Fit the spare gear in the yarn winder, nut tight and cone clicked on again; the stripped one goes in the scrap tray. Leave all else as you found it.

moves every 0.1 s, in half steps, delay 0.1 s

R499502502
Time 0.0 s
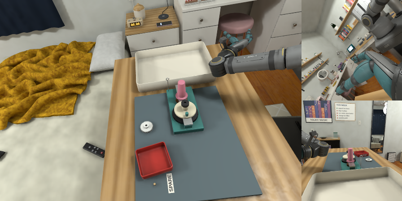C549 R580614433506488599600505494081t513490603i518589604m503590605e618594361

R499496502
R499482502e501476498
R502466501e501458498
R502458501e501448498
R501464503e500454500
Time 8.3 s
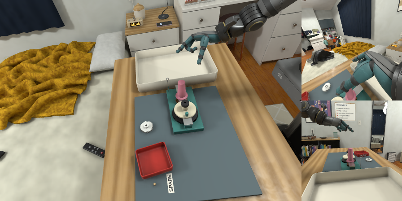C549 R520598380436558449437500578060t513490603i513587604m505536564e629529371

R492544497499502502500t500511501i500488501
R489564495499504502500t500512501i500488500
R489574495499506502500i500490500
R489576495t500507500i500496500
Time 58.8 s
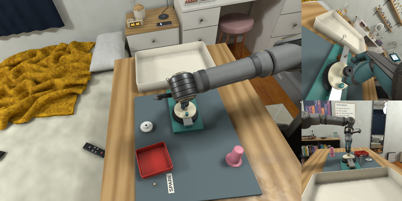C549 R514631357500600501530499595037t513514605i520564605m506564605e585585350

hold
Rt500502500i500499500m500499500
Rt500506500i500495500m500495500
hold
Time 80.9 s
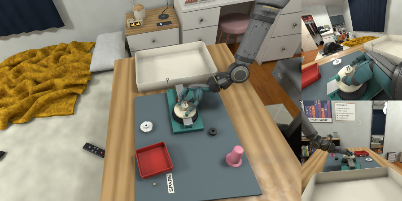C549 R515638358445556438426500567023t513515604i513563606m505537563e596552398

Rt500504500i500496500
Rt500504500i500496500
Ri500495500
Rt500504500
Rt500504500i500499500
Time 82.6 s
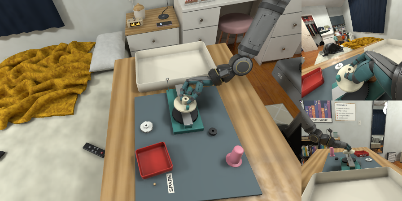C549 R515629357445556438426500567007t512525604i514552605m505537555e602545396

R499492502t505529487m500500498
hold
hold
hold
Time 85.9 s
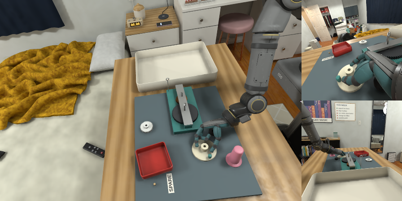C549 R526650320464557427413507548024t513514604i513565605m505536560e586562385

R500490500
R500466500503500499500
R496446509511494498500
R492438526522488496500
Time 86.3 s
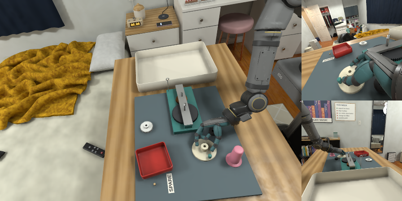C549 R526647320464558427413506548024t513514604i513565605m505536562e587560385

R484444545532482495500
R480456561538478494500
R475466573541476494500
R475470580542476492500
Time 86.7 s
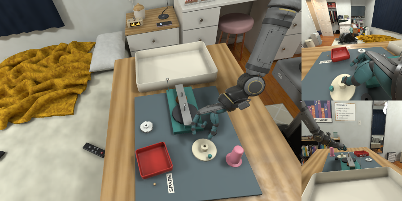C549 R524638328473572436408501539024t513514604i513565605m505536562e596548384

R475472580542476492500
R475474580541476494500
R475474577541476494500
R474474579542476495500
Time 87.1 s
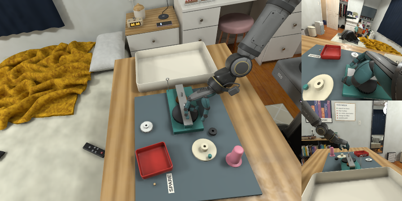C549 R520634342485586452403497525024t513514604i513565605m505536562e603542383

R474476579543476493500
R475478580543476493500
R476492575543476493500
R478512572541476494500
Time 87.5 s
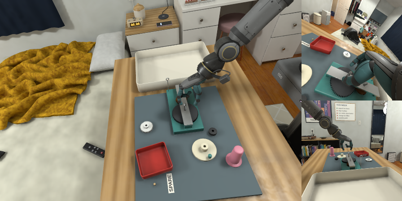C549 R516630356494596474401496510024t513514604i513565605m505536562e606539380

R482534555539478492500
R488550535535480495500
R494546516527484496500
R498532506
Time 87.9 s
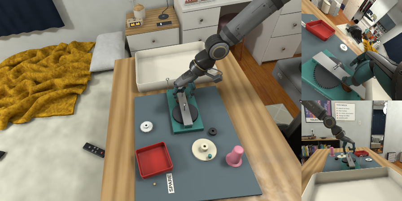C549 R514635365500600495400499497024t513514604i513565605m505536562e602542377

hold
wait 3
Ri500501500
Rt499494501i499507501
Rt499486501i499516500
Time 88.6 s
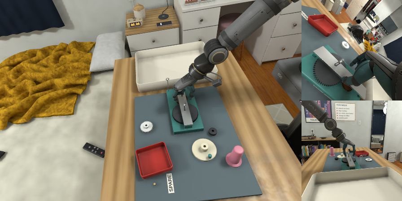C549 R514637366500600500400500494024t513514604i513565605m505536562e601543375

Rt500479500i500521499
Rt501481498i501518497
Ri501510498
hold
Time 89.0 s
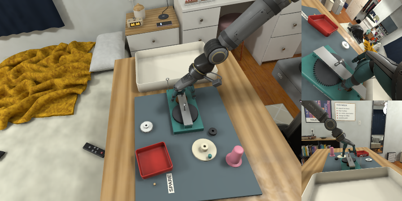C549 R514637366500600500400500494054t513495605i513586605m505536562e601543375

hold
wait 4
Rt500508500i500495501
Rt500512497i500490499
Rt500516490i500489496
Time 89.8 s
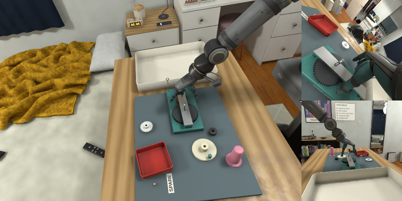C549 R514637366500600500400500494059t513491603i513588604m505536562e601543375

Rt500514487i500488488
Rt500509491i500490489
Rt499506500i500492498m500500499
Rt499499500i499501499m500500501
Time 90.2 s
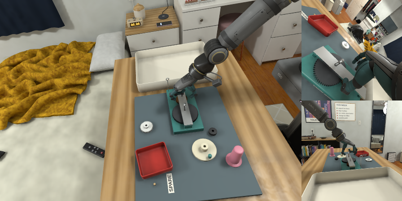C549 R514637366500600500400500494032t514509593i513571595m505536562e601543375

Rt500501498i500500499
Rt501511496i502488495m500500499
Rt502522494i504477491m500500497
Rt500498499i500501498m500501500
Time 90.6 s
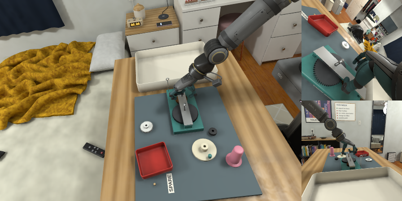C549 R514637366500600500400500494027t513512592i513567594m505536562e601543375

Ri498509500m500500501
Rt499487501
hold
hold
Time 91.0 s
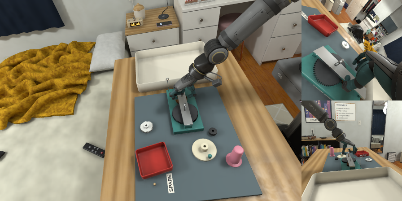C549 R514637366500600500400500494026t513513591i513566592m505537562e601543375

hold
R499510502
R499526502
R501538503
R501544503
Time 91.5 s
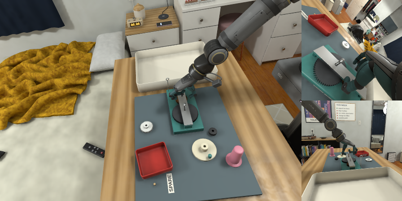C549 R513639366500600500400500494029t513511591i513568592m505536562e600544375

R501540503
R499536502
R500528500
R500518500
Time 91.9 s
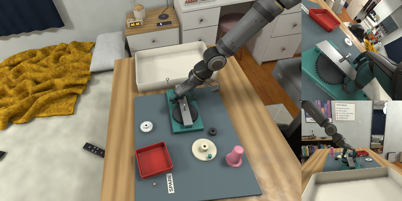C549 R513645366500600500400500494029t513511591i513568592m505536562e597547375

hold
hold
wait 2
Rt501505500i501495500
hold
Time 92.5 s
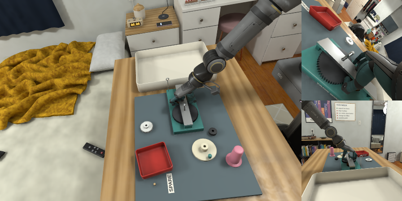C549 R514647366500600500400500494029t513511591i513568592m505536562e596548375

Ri501495500
Rt500503500i500495500
Ri501495500
Ri501495500
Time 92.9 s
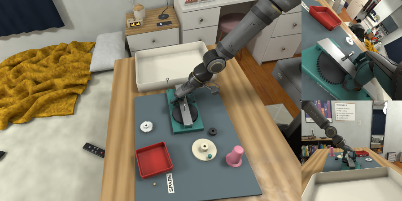C549 R514647366500600500400500494021t514516591i514562592m505536562e596548375

Rt500502500i501495500
Rt500500499i500498499
Rt500505498i500494497m500500498
R502504501t501511497i502489495m500500497
R500500500498500499500t501513496i502487494
R500490500491500499500t501513496i502486494m500500497
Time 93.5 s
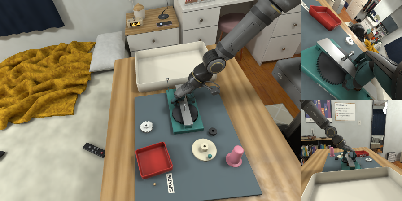C549 R513647366500600500400500494017t514518590i514558591m505537561e596548375

R498478499486500500500t501513496m500500497
R497470501481500499500
R499468502483500500500t501513496m500500497
R499466502486500500500
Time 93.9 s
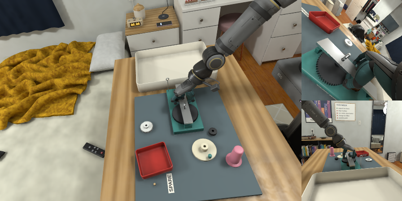C549 R513645366501600493400500494015t514519590i514557591m505537557e597547380

R501466503
R499468502496500499500m500500498
R499470502
R499472502503500499500
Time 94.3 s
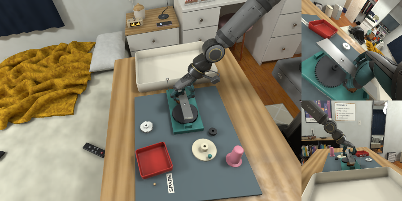C549 R513639366501599487400500494015t514519591i514558591m505537555e599545385

R500476500507500500500
R500484500m500501499
hold
hold
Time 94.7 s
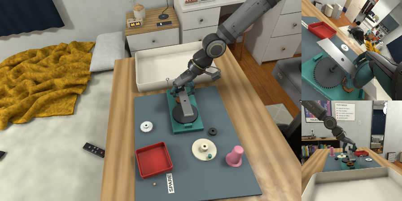C549 R513634366501599489400500494016t514519591i514558591m505537554e601543383

hold
hold
hold
hold
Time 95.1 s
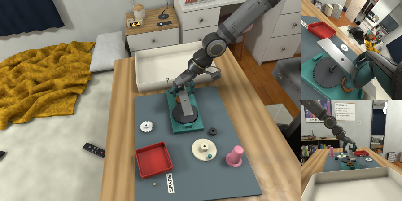C549 R513634366501599490400500494016t514519591i514558591m505538553e602542383

R516496501
R536494500503500499500
R564510502506500499500
R585534502507500500500
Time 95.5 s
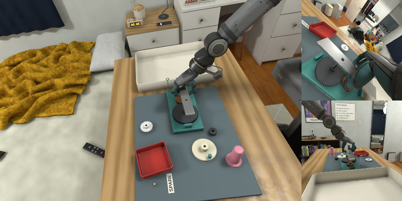C549 R515633366501600490400500494016t514519591i514558591m505538553e603541383

R600554502507500500500
R607562502509500501500
R607564502510500499500
R603564502508500498500
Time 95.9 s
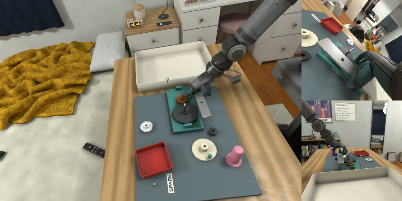C549 R531640366500600495400500494016t514519591i514558591m505538553e609537380

R580566503508500498500
R554566502
R528558502
R512546501
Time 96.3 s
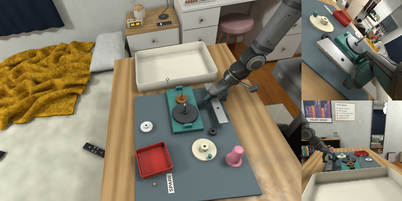C549 R546651367500600499400500494016t514519591i514558591m505538553e609537376

R503528502501500498500
R499514502
hold
hold
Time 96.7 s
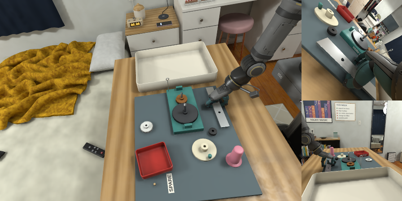C549 R547657367501600500400501494016t514519591i514558591m505538553e605540375

hold
Rt501507498i501492498
R500504500t500499500i500499500
Ri500501500
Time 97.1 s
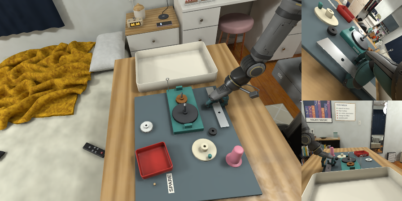C549 R547657367501600500400501494016t514519591i514558591m505538553e605540375

Rt499498500i500502500
R499504502t499498500
Rt499497500i499503500
Rt499492500i499510500m500499503
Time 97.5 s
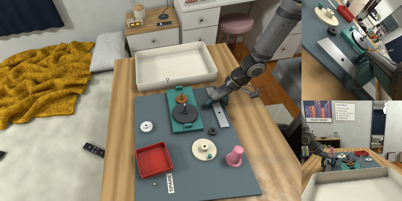C549 R547657367501600500400501494019t514517591i514559591m505538553e605540375

Rt498491499i498511500m500499506
Rt498492499i498511500m500499507
Rt499495499i499508500
R500490500t500498499m500500504
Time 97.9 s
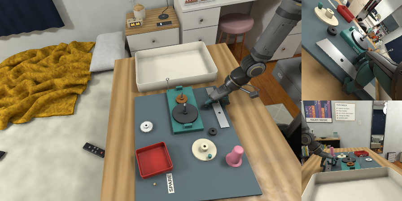C549 R547657367501600500400501494031t512509591i513569591m505536558e605540375

R500466500t501502500i500498500
R492442504494504501500t502508499i501491499m500501500
R480432508485512504500t502512499i502486498m500500497
R461438515474522507500t500501500i500498500m500500501
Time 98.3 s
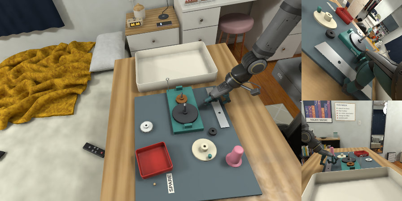C549 R547652367501600500400501495031t512510591i513569591m505536561e609537376

R439452522467528506500t500497500i499503501
R424464526464530507500
R416470528463530509500
R413472528462530510500i500501500
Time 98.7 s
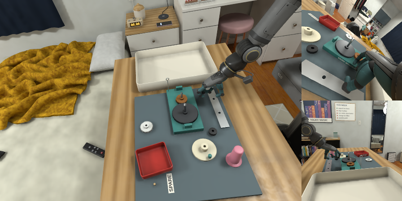C549 R539642369496598483400498509027t513512591i513567591m505536562e612535384

R415472530462530510500
R415478530461530508500
R416486528463530509500
R429506522466528508500
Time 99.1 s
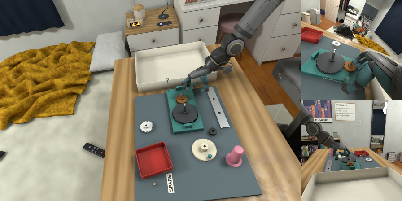C549 R524637373487592463404497527029t513511591i513568591m505536562e608540395

R453528516471526507500
R474536509478518504500
R489528505488510504500
hold
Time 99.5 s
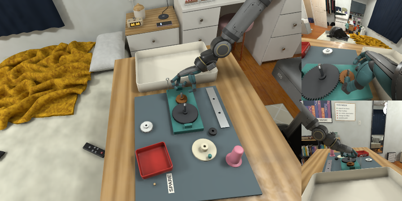C549 R514639376477583450409500542029t513511591i513568591m505536562e603547403

R500506500499502502500
hold
hold
hold
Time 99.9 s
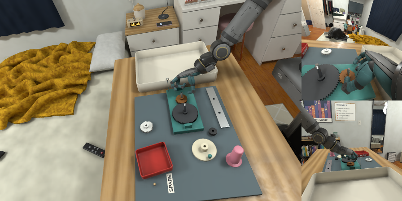C549 R513641376475582448410500544029t513511591i513568591m505536562e602549404

Rt500499501i500501502
Rt501496507i499505508
Rt502490511i499513512
Rt500483512i500516511
Rt501483507i501513506
Rt499489502i501508500
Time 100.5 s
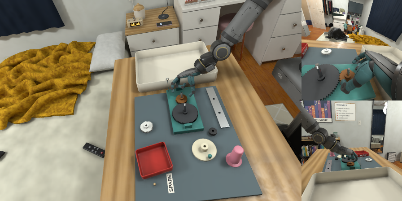C549 R513641376475582449410500544045t514502601i512581603m505536562e602549404

Rt499495499
hold
Ri500503499
hold
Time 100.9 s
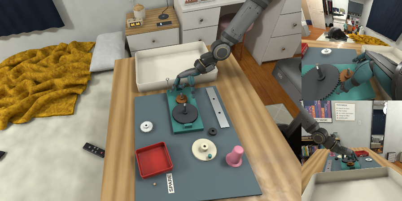C549 R513641376475582449410500544058t513490603i513586605m505536562e602549404

Rt500499500
hold
hold
R500504500t500503501i500499500
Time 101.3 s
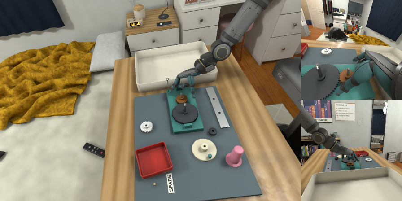C549 R513641376475582449410500544061t513489603i513588604m505536562e602549404

R500520500t500511501i500494501
R499536502t500511501i500489501
R499544502t500506500i500490500
R499540502t500504500i500494499
